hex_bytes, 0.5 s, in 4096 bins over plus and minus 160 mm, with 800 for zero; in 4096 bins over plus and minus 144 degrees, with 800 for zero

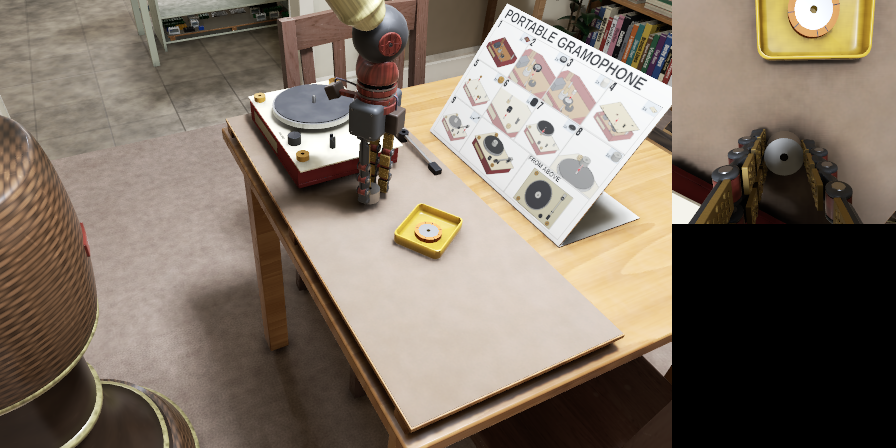R 64 594 795, -1 100 0, -52 0 -85, 35. Base. Camera 658, 0 65 76, 100 0 0

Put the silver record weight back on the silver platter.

66F7074EE801805617CFD800800800
